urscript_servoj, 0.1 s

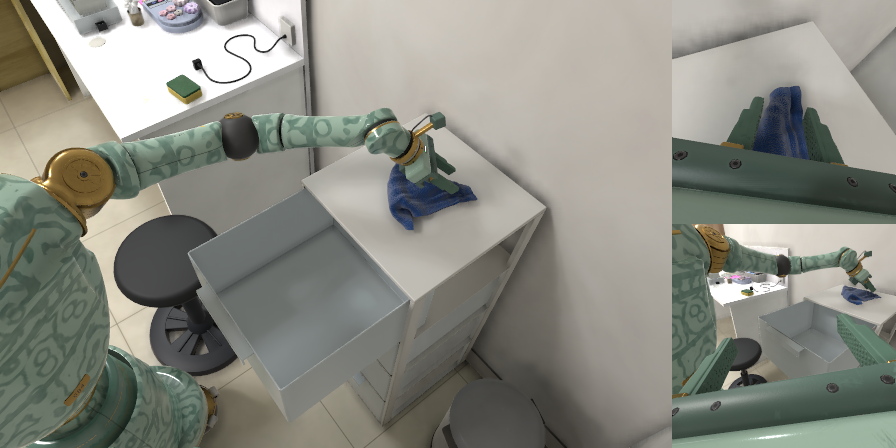R joints 60 34 -35 102 -74 87 -96, 449 -51 1057, -34 94 -8, 91 35 22, 110. L joints 63 64 -32 60 -139 58 -5, 646 676 933, 70 30 -65, 39 -92 0, 44. Torso joints 234. Camera 716 -85 1738, -24 55 -80, 91 41 0
servoj([1.0395, 0.5885, -0.6082, 1.7835, -1.2911, 1.5229, -1.6679]) # right
rq_move(0) # right
servoj([1.0929, 1.1205, -0.5609, 1.0499, -2.4244, 1.0168, -0.0822]) # left
rq_move(152) # left
set_torso([0.234])

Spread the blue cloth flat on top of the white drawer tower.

servoj([1.1412, 1.1500, -0.5831, 1.0894, -2.4367, 1.1116, -0.0973]) # left
